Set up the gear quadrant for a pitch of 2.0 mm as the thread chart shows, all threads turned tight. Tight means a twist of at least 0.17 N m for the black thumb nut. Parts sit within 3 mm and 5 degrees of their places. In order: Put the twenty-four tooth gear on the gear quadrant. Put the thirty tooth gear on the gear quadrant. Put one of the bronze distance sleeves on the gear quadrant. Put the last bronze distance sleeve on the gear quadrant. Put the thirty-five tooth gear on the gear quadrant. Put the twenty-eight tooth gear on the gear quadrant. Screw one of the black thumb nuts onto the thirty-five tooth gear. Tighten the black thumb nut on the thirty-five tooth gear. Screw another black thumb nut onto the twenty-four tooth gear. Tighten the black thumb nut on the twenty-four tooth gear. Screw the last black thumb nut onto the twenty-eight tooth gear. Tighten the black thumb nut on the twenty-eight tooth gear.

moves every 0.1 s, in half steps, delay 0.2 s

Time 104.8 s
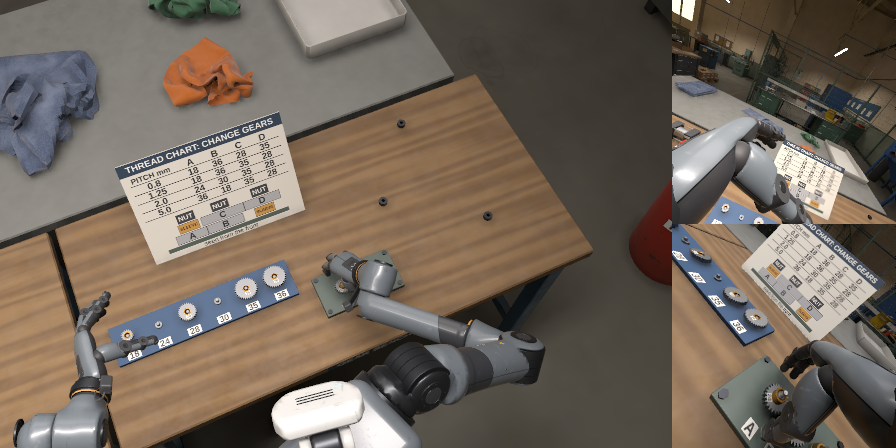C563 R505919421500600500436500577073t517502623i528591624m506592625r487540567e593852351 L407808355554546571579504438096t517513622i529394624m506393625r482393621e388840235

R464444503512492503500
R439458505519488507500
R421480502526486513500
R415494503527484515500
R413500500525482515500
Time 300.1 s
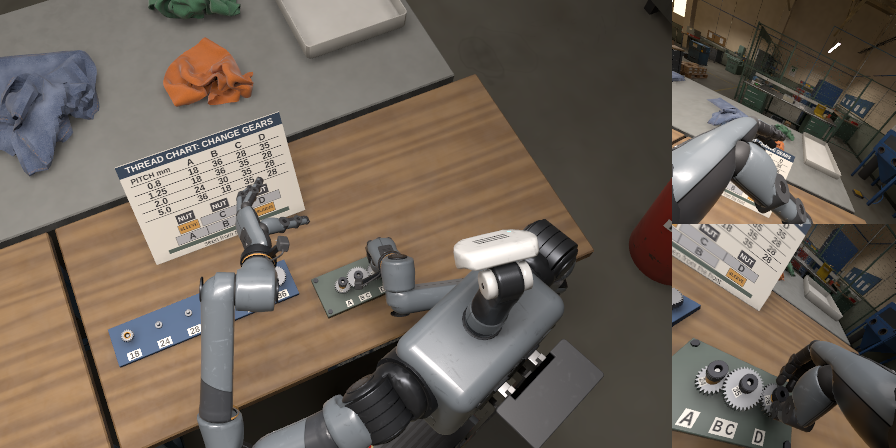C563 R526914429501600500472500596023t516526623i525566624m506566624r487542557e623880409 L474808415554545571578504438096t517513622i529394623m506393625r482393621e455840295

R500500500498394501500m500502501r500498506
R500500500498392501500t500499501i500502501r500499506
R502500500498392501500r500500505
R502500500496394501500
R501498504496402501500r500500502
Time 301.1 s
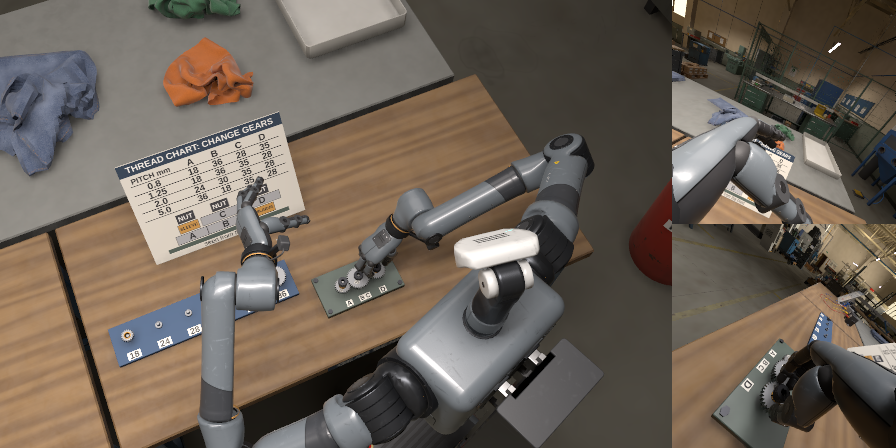C563 R527915430500600501417501444030t516523624i526570625m506569625r487540566e627832458 L474808415554546571578504438096t517513622i529394624m506393625r482393621e455840295

R496496499496394499500
R496496499499392498500
R496498499499392498500
R499498498499392498500
R499498498499392498500
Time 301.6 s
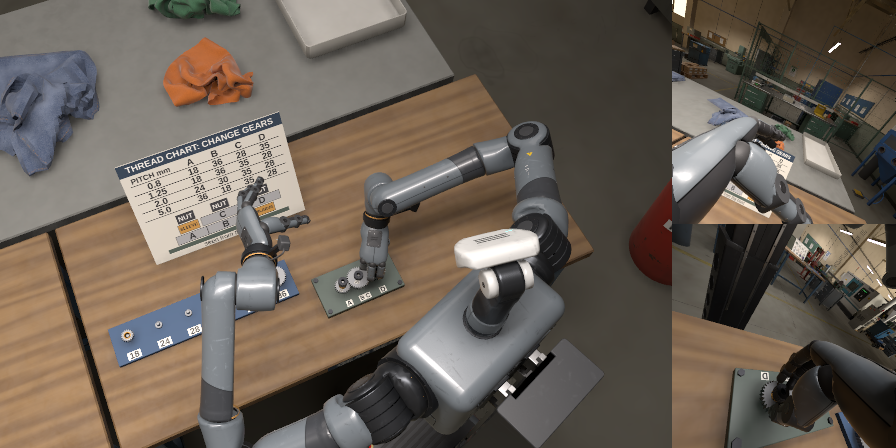C563 R526915430499600500505500400030t516523624i526570625m506570625r487540566e601834464 L474808415554546571578504438096t517513622i529394624m506393625r482393621e455840295

R498500500500392498500e407494493
R498498500500392500500e413482493
R498498500500392500500
R500498498502392499500
R500498498502390499500e447484489
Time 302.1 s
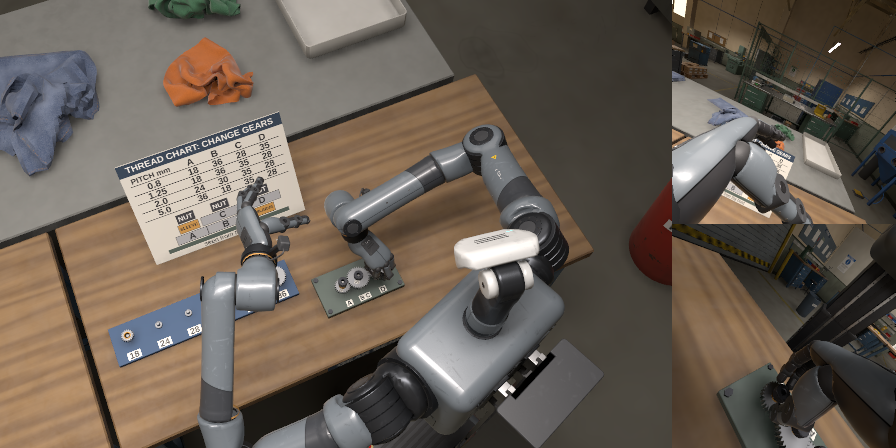C563 R526914429499600499586500450030t516523624i526570625m506570625r487540566e579833462 L474808415554546571578504438096t517513622i529394623m506393625r482393621e455840295

R500498498500400500500e452472492
R500498498500440500500
hold
hold
Rt500502500i500498500m500499500
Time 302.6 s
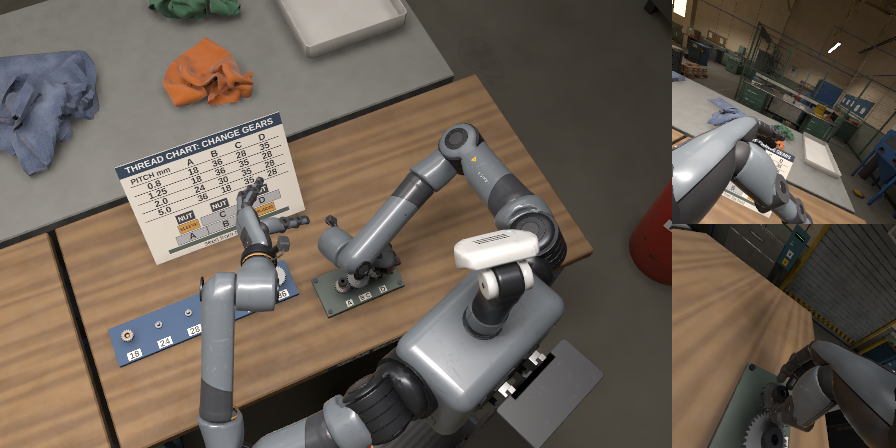C563 R526914429500600499597500523030t516523624i526570625m506570625r487540566e571829460 L474808415554545571578504438096t517513622i529394623m506393625r482393621e455840295

R500502502t500507500i499494500m500495500
R500502500500504500500i499494500
R500500500500506500500t500506500i499494500m500495500
R502500500500506500500t500505500i500495500m500495500
R502500500500506500500t500502499i500498499m500499499
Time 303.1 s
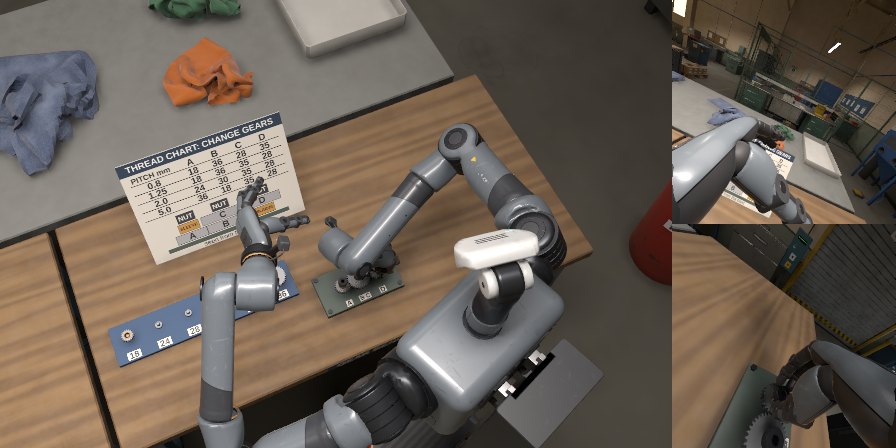C563 R526915429500600499597500522020t516529624i525565625m506566625r487540566e571829460 L474808415554546571578504438096t517513622i529394624m506393625r482393621e455840295

R500500500500510500500t501507498i500496499m500498499r500500499
R500500500500516498500t502512496i500495498m500496498r500500497
R500500500502526499500t502514496i499493498m500495498
R500500500502546500500t502514496m500495498r500500497
R502498500500564500500m500495498r500500497
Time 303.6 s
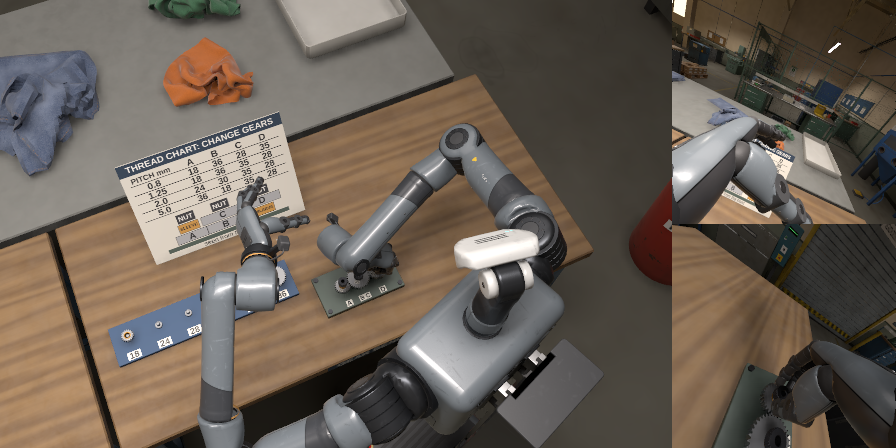C563 R526915429500600499599500514017t516530624i525563625m506564624r487540565e571830460 L474808415554546571578504438096t517513622i529394623m506393625r482393621e455840295

R502500500500582500500e534502511
R500500500500596500500r500500497
R500498500500604500500
R500500500500606500500r500501497
R500500498500604500500e578498511
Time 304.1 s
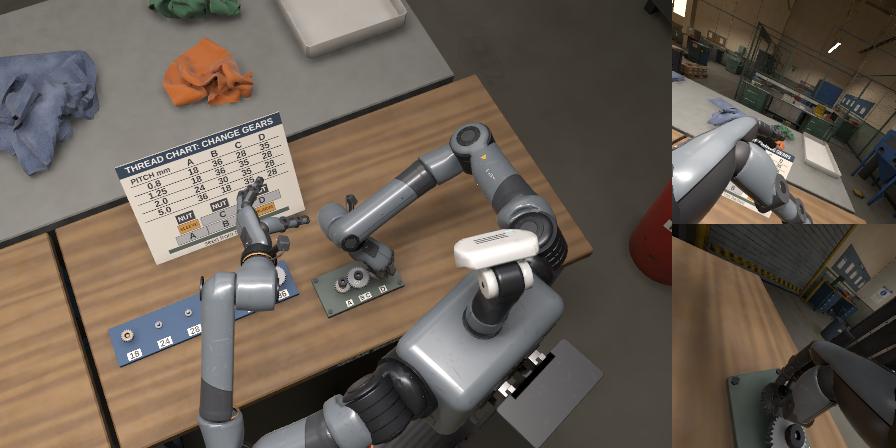C563 R526915429500600500588500452016t516531623i525563625m506564624r487540561e579831462 L474808415554546571578504438096t517513622i529394623m506393625r482393621e455840295

R500500498500604500500
R500500500500604500500i499492497r500501498
R498500500502604500500e593482501
R498500500502604500500
R498500500501604502500
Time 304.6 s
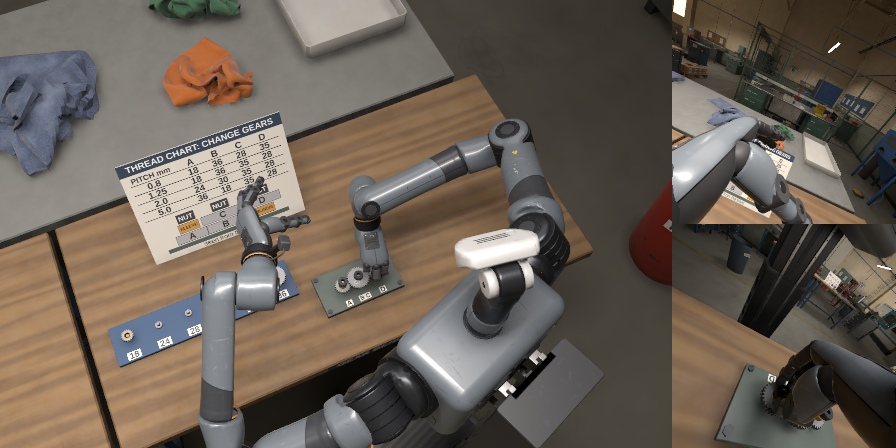C563 R527915429501600500498500400016t516532623i525563625m506564624r487542557e605830464 L474808415554546571578504438096t517513622i529394624m506393625r482393621e455840295

R498500501501596502500
R498500501500588502500e569502478
R498500501500584502500
R498500500500582500500e567550457
R496500499500580500500
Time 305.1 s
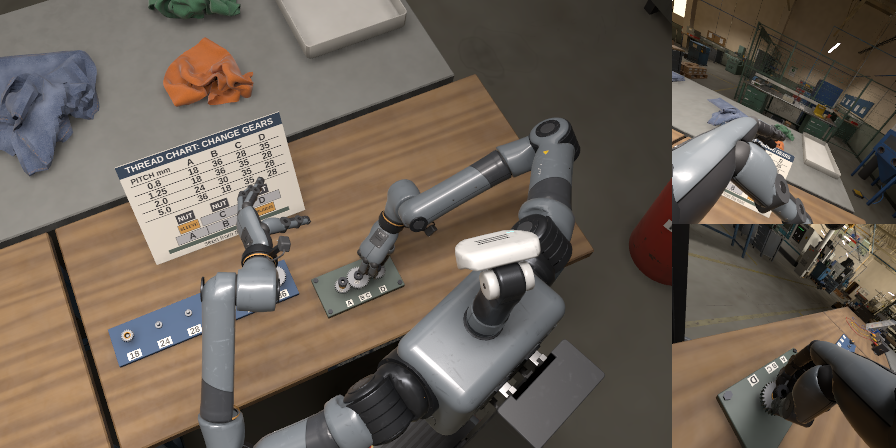C563 R527915429501600500426501433016t517531623i525563624m506563624r487542556e621827461 L474808415554545571578504438096t517513622i529394623m506393625r482393621e455840295

R496500499502588500500
R496500499504600501500
R496500501504606501500
R495500503502606500500
R497500503502606499500
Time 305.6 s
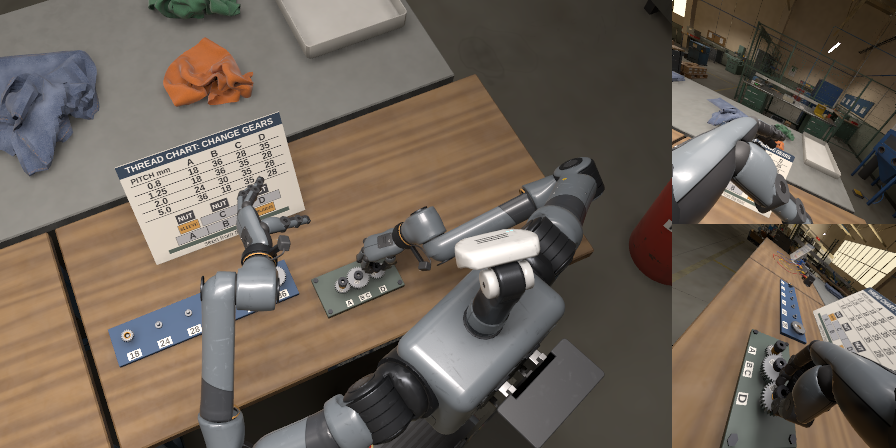C563 R527915429501600499402501518016t516531624i525563624m506563624r487542556e638853440 L474808415554546571578504438096t517513622i529394623m506393625r482393621e455840295

R497498503504606499500e448600404
R497498503504606499500
R497498503502606499500e413576412
R499498504501606496500
R498498501501600496500
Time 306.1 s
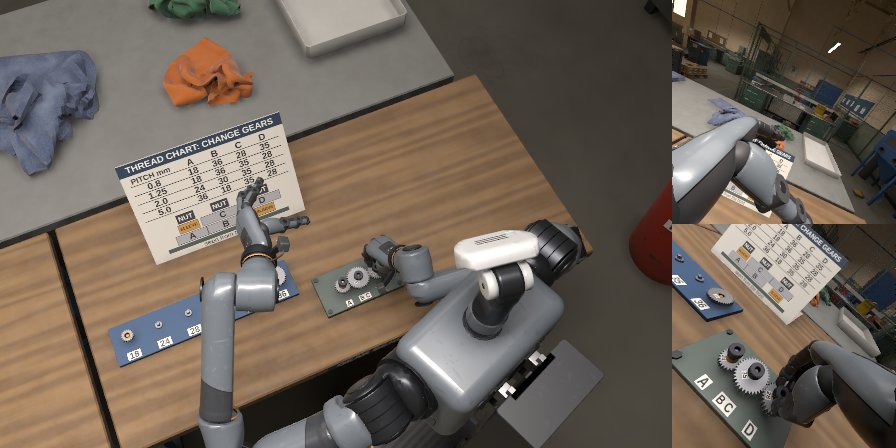C563 R526915429499600499461500592016t516530624i525562624m506563624r487542556e624878414 L474808415554546571578504438096t517513622i529394623m506393625r482393621e455840295

R498498500503566497500i500494499m500497499r500501500
R500498500502526499500
hold
hold
R500498500499496498500t502512497i500495498m500497499e499502487
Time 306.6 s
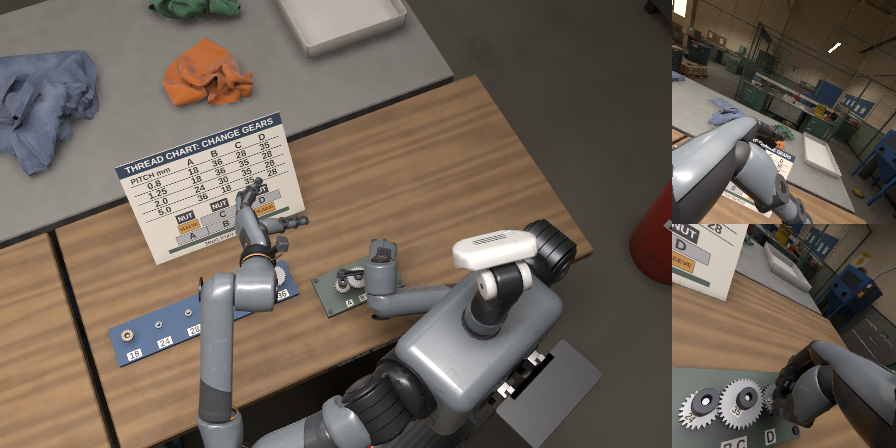C563 R526915429500600500520500598016t516530624i525562625m506563624r486543556e611884402 L474808415554545571578504438096t517513622i529394624m506393625r482393621e455840295

R500498500499494498500t501504499i500498500m500499500e502502482
R502498500500488500500t500499500i500501500m500501500e509500488
R502498500500480500500i500501500
R502500500500460500500t499499500i500502500m500502500
R500502500500438500500t499498500i500502500m500503500
